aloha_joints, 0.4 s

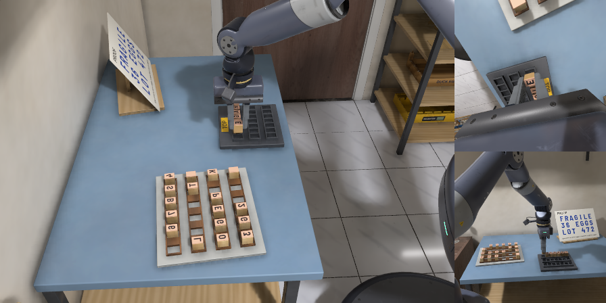R joints 14 63 59 0 58 57, 623 -139 64, -1 0 -100, 94 33 -1, 21. Torso joints 549. Camera 406 643 698, 22 -71 -67, -96 -29 -1
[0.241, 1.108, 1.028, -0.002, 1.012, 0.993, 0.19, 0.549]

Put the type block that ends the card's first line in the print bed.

[0.242, 1.139, 1.023, -0.003, 0.986, 1.001, 0.10, 0.549]
